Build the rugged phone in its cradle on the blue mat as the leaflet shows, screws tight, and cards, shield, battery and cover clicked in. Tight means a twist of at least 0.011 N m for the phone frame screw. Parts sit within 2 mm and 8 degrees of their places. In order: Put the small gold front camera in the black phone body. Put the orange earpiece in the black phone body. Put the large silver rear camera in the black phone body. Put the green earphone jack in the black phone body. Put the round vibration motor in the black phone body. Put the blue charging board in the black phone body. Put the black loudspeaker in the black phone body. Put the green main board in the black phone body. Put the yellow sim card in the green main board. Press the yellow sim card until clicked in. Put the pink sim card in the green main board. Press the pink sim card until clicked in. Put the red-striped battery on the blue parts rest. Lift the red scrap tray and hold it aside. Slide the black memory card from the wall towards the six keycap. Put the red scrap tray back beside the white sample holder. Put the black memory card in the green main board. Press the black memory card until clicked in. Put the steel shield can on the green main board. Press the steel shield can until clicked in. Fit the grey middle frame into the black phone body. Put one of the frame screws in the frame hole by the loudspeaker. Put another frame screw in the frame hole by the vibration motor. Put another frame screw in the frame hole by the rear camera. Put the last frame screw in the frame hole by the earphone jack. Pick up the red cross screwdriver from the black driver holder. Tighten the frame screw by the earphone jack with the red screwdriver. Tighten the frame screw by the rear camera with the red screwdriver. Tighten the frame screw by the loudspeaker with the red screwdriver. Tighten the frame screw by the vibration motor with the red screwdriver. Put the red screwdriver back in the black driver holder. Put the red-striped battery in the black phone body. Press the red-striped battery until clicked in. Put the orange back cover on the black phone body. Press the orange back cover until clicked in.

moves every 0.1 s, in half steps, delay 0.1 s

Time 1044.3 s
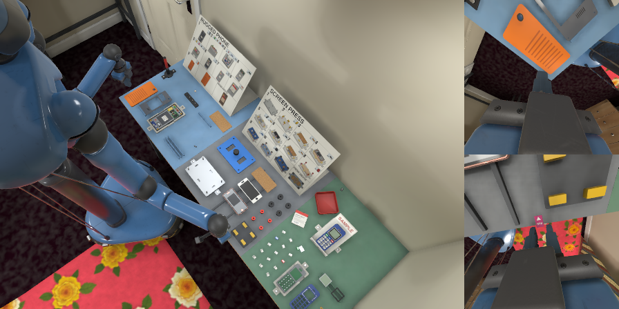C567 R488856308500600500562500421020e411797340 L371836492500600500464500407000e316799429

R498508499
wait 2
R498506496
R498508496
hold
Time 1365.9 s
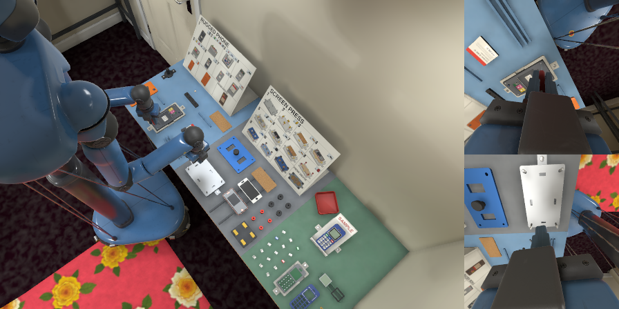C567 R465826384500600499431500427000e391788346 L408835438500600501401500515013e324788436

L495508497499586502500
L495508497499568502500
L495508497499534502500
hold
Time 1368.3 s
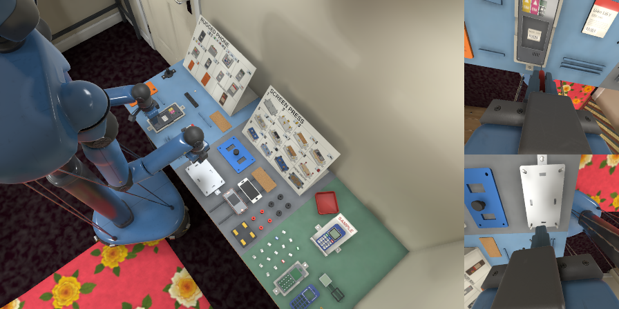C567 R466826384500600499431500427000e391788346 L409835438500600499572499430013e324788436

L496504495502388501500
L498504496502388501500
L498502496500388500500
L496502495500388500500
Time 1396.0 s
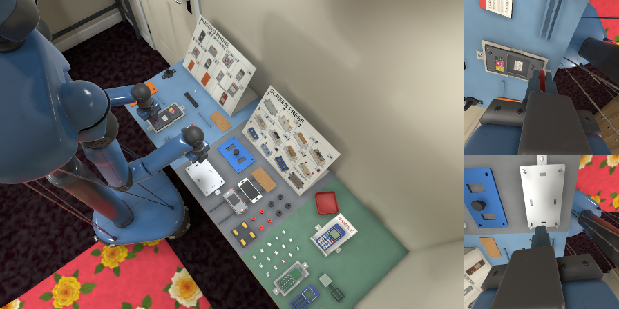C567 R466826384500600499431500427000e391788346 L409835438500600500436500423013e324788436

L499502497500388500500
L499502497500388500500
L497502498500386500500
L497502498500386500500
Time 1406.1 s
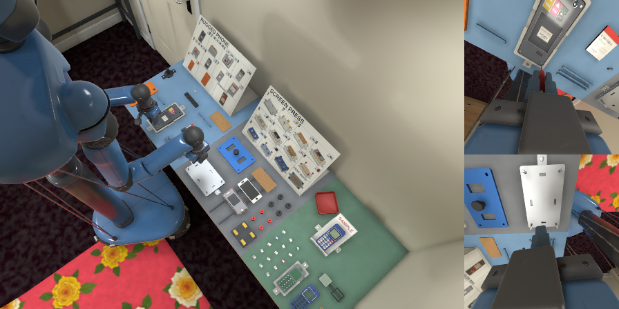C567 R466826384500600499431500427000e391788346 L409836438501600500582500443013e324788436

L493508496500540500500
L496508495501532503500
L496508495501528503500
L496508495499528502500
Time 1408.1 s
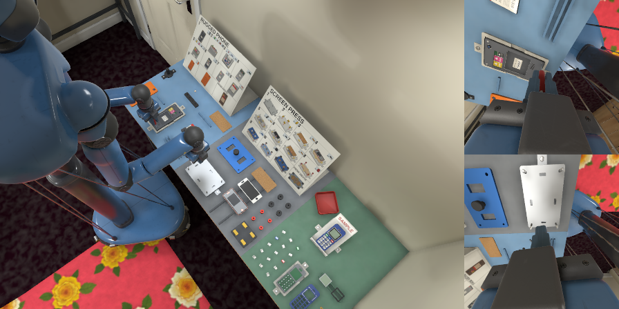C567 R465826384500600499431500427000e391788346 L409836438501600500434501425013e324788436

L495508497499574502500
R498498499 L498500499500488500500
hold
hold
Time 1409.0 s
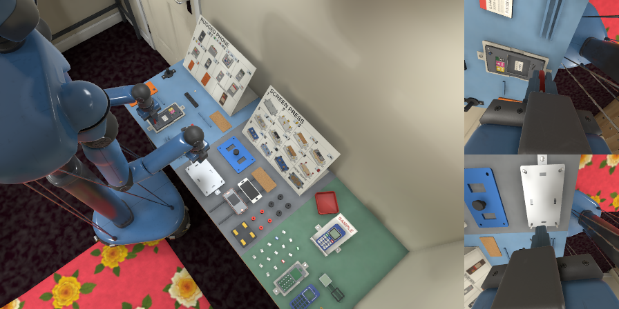C567 R466825384500600499431500427000e391788346 L409835439501600500428500431013e324788436

L499502494502416501500
L498502496502400501500
L497502498500396500500
L498502496500396500500
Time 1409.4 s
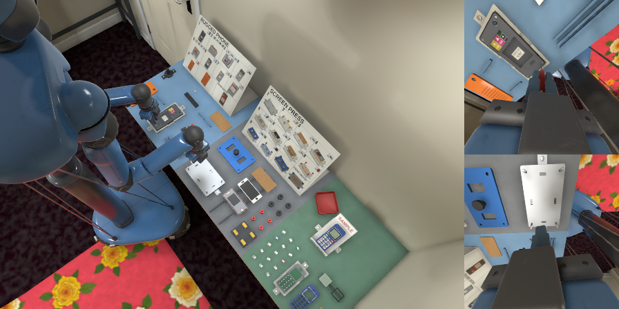C567 R465825384500600499431500427000e391788346 L409835439500600500482500402013e324788436

L498502496500398500500
L498502496500396500500
L498502496500396500500
L497502498500396500500
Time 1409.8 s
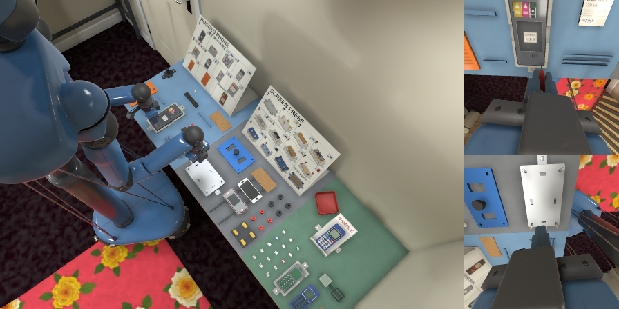C567 R465825384500600499431500427000e391788346 L409835439500600500557500418013e325788436

L497502498500396500500
L498504496500396500500
L496504495500396500500
L495502497500396500500
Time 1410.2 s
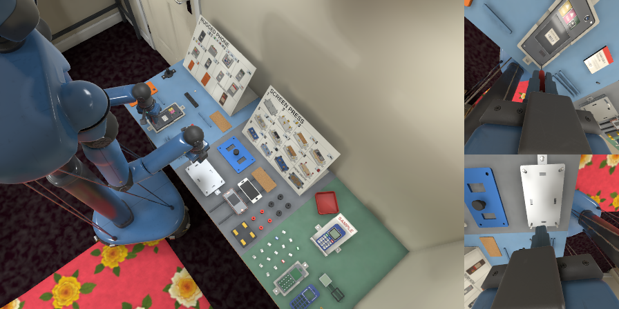C567 R465825384500600499431500427000e391788346 L409835439500600499599500484013e324788436

L498502496502396501500
L499502494502396501500
L498502496500404500500
L496504495501442498500
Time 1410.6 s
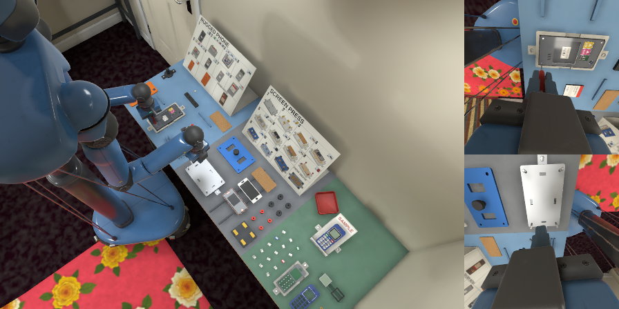C567 R465825384500600499431500427000e391788346 L409835439500600499581501559013e325788436

L494508494501480498500
L495508497500496500500
L495506497
hold
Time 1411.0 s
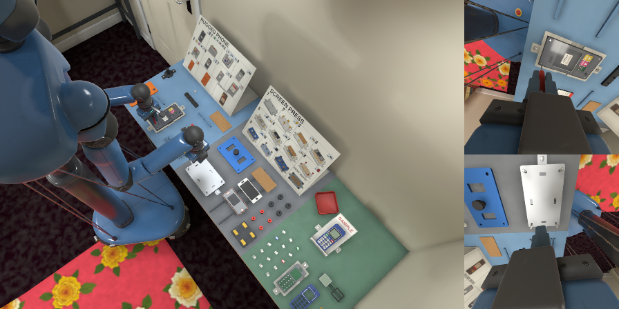C567 R465825384500600499431500427000e391788346 L408835439500600499569500572013e324788436

L496506495
hold
hold
L495508497500520500500
L497508498500554500500
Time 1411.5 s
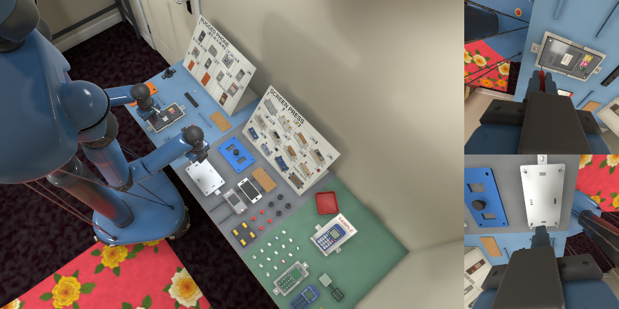C567 R465825384500600499431500427000e391788346 L408835439501600499570500571013e323788436

L498508496502576501500
L498508496502582501500
L497508498500584500500
L498508499499584502500
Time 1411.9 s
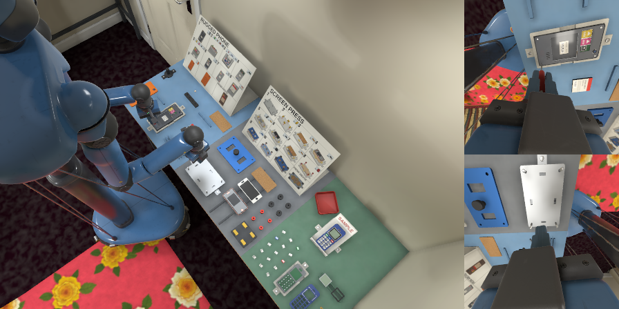C567 R465825384500600499431500427000e391788346 L408835439500600500597500523013e324788436

L498508496502584501500
L498508496502584501500
L496508495500584500500
L496508495500584500500
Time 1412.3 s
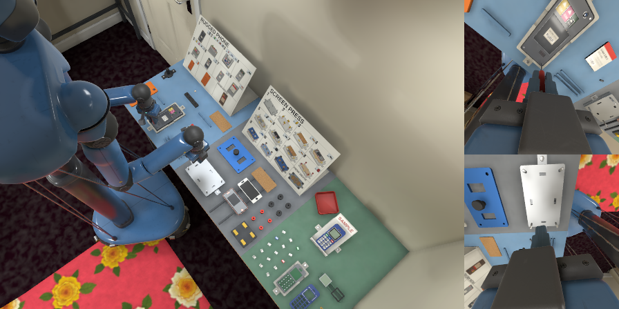C567 R465825384500600499431500427000e391788346 L408835439500600500592500461013e324788436

L496506495500584500500
L496508495500584500500
L497508493500584500500
L500506493502584501500
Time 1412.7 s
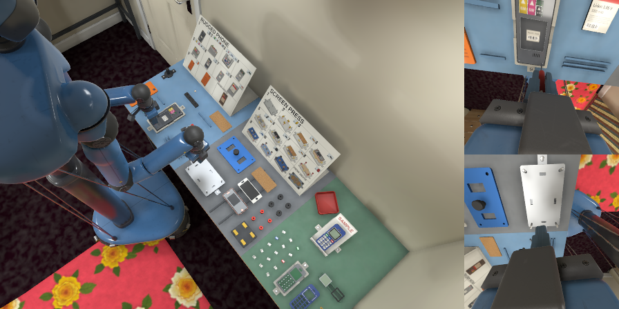C567 R465825384500600499431500427000e391788346 L408836439500600500551500414013e324788436

L499506494500584500500
L499506494499584502500
L499506494500584500500
L499508494500582500500
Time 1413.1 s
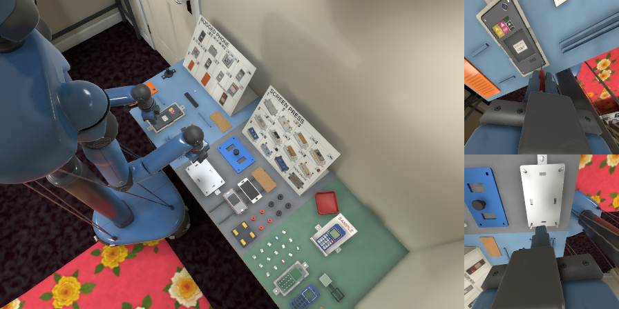C567 R465825384500600499431500427000e391788346 L408836439499600501492501400013e324788436

L496508495498562499500
L496506495498540499500
L497506493500530500500
L496506495500528500500
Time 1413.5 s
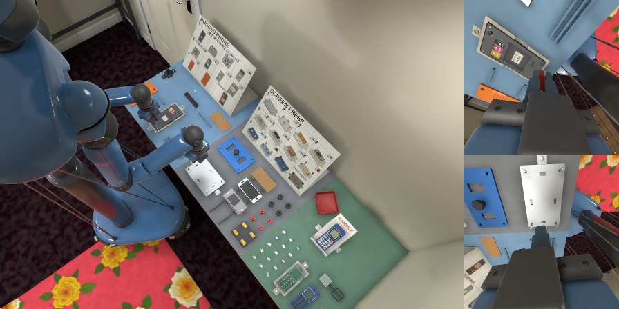C567 R465825384500600499431500427000e391788346 L408836439500600501452501412013e324788436

L498508496499528502500
L498508496499528502500
L496506495500528500500
L496506495500542500500
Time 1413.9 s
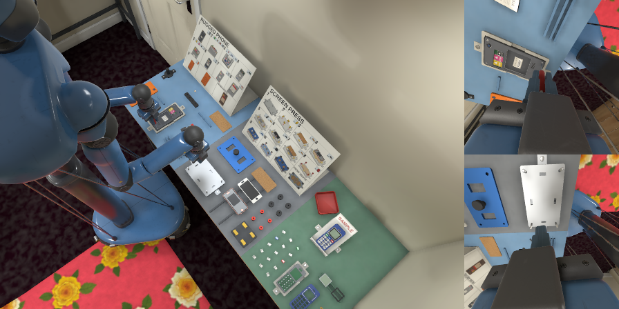C567 R465825384500600499431500427000e391788346 L408836439500600500435500424013e324788436

L496508495500564500500
L497508493500578500500
L496508492500582500500
L497506493499584502500
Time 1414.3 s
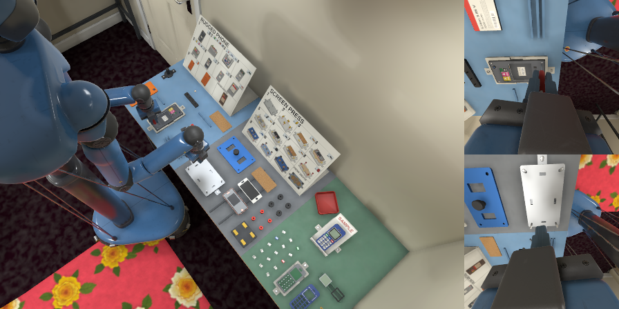C567 R465825384500600499431500427000e391788346 L408836439500600501407501464013e324788436

L497506493499584502500
L496508495497582501500
L496508495498582499500
L496506492500584500500
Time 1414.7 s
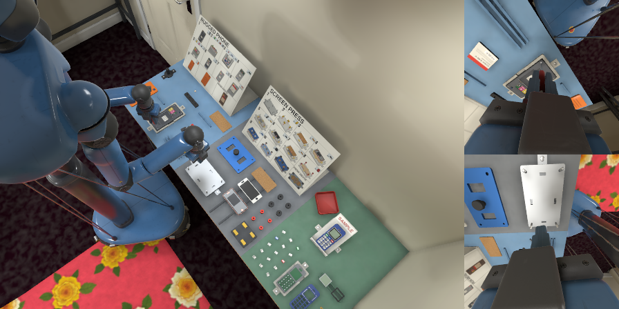C567 R465825384500600499431500427000e391788346 L408836439500600500403500525013e324788436

L496506492500584500500
L498508496497566501500
L498508496497532501500
hold
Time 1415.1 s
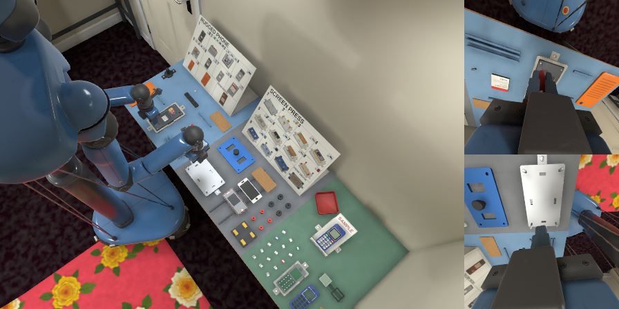C567 R465825384500600499431500427000e391788346 L408836439501600500429500570013e323788436

hold
L497506493500506500500
L497506493500536500500
L499508494499568502500
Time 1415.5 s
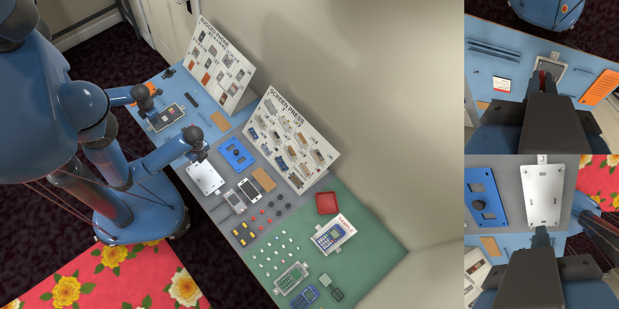C567 R465825384500600499431500427000e391788346 L408836439501600500434500575013e323788436

L497508493499560502500
L497508493498528499500
hold
hold
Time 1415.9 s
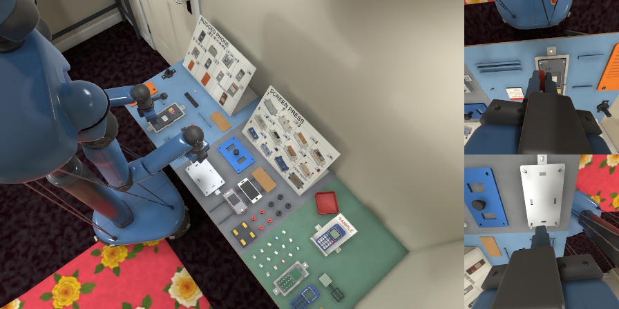C567 R465825384500600499431500427000e391788346 L408836439501600500462500592013e323788436

L497494498
L499490494499492502500
L500494493500452500500
L499500494500410500500
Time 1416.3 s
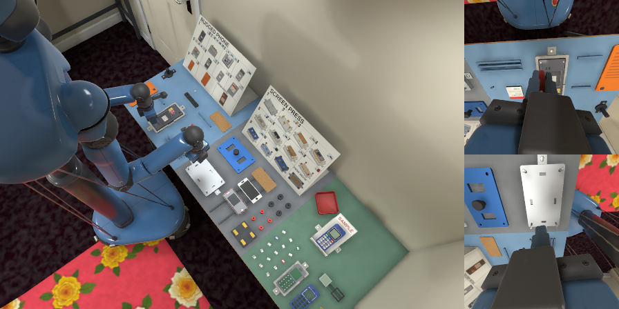C567 R465825384500600499431499427000e391788346 L408834438500600500455500589013e324788436

L496502495500394500500
L499502494502390501500
L499502494502388501500
L498502496500388500500
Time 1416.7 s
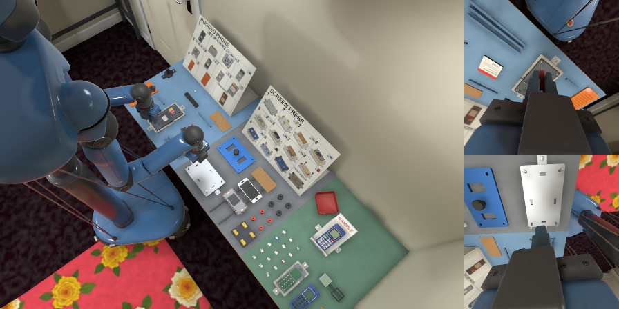C567 R465825384500600499431500427000e391788346 L408834438500600500404500528013e324788436

L498502496500390500500
L498502496500388500500
L498502496500388500500
L498502496500388500500
